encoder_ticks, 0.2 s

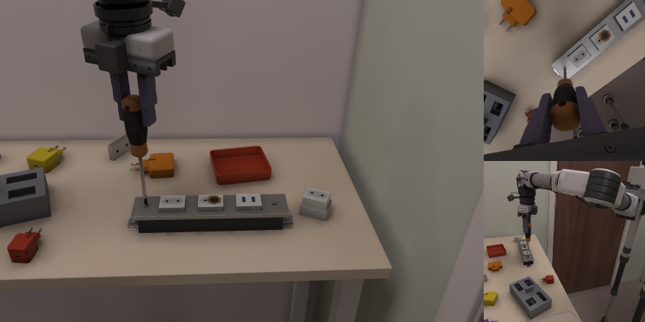R joints -59 108 88 109 74 85 -43, 709 25 197, 3 0 -100, -12 -99 -1, 28. Torso joints 552. Base. Camera 208 -280 474, 81 24 -53, 30 -95 2
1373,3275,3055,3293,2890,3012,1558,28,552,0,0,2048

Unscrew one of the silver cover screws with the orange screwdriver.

1372,3286,3068,3296,2884,2999,1209,19,550,0,0,2048
